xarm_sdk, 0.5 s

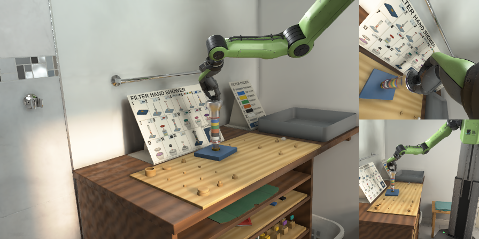R 398 -582 247, -36 -10 -93, 25 -97 0, 21, tips 15 22 125, 15 72 125, 6 44 71, -10 40 64. Base. Camera 880 569 427, -28 -94 -21, -95 29 -6
arm.set_servo_cartesian([398.1, -581.6, 246.7, 179.7, 22.1, 14.3])
arm.set_gripper_position(184)
arm.move_thumb(15.1, 22.0, 124.6)
arm.move_index(15.2, 71.9, 125.3)
arm.move_middle(6.3, 43.6, 70.6)
arm.move_ring(-9.9, 40.5, 63.7)
base.move(0.0, 0.0, 0.0)

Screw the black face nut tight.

arm.set_servo_cartesian([398.5, -579.2, 245.6, 179.7, 37.1, 62.5])
arm.move_thumb(14.8, 22.2, 124.7)
arm.move_index(15.3, 72.0, 125.3)
arm.move_middle(6.3, 43.3, 73.7)
arm.move_ring(-9.9, 40.5, 65.4)
